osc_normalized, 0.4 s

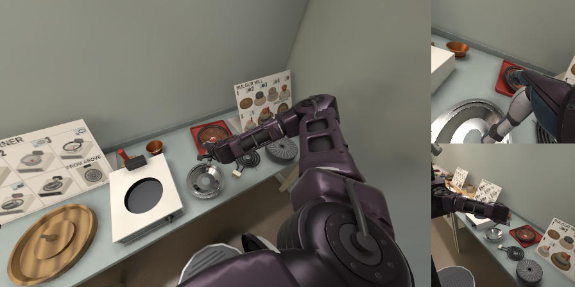R 471 -177 111, 13 28 -95, 95 -32 4, 81, tips 13 -24 95, 18 102 96, 3 103 97, -10 103 94, -24 100 76. Base. Head -29 49. Camera 119 -40 638, 58 -31 -75, -48 -88 0

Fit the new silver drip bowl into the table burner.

[-0.221, 0.153, -0.115, -0.041, 0.047, 0.169, -1.00, 0.000, 0.000, 0.000, 0.000, 0.000, 0.000, 0.000, 0.000, 0.000, 0.000, 0.000, 0.000, 0.000, 0.000, 0.000, 0.000, 0.000, 0.000, 0.000, 0.000]
